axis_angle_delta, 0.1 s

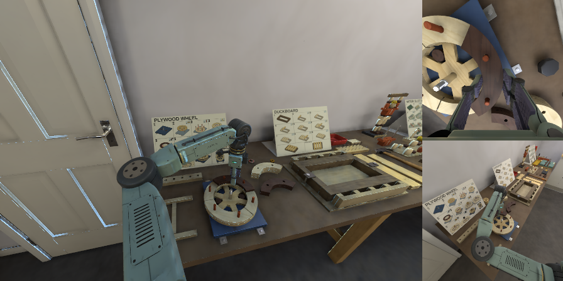R 694 -227 64, 0 -1 -100, 87 -50 0, 40. Base. Camera 245 -19 534, 85 -19 -49, -21 -98 0

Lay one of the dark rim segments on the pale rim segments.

position: 0.0 0.0 -0.3; rotation: 0.04 -0.76 0.64 0.1; gripper: 3.0
base: 0.0 0.0 0.0
